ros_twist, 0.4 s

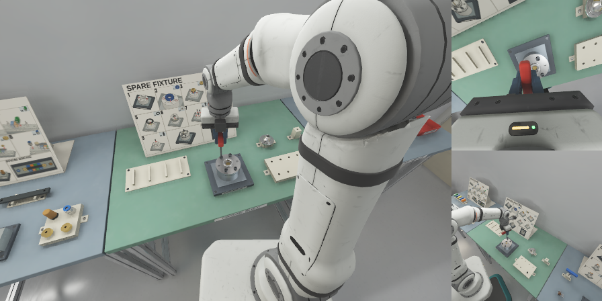R 448 166 1025, 0 0 -100, 5 -100 0, 17. Camera 1 150 1489, 65 0 -76, 0 -100 0

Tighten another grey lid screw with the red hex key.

twist: {linear: {x: -0.002, y: 0.003, z: 0.001}, angular: {x: 0.02, y: 0.02, z: 2.23}}
gripper: {position: 0.000}
